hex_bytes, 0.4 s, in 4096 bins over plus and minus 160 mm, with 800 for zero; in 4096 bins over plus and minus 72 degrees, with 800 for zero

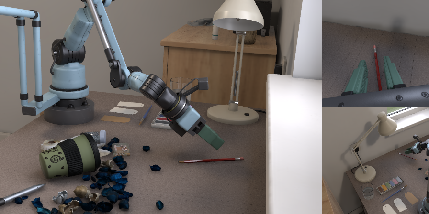R 152 408 1066, 75 64 17, 22 0 -97, 34. Camera 469, 1 29 96, 100 -4 0

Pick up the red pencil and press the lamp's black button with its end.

7267F8994800800800A3F
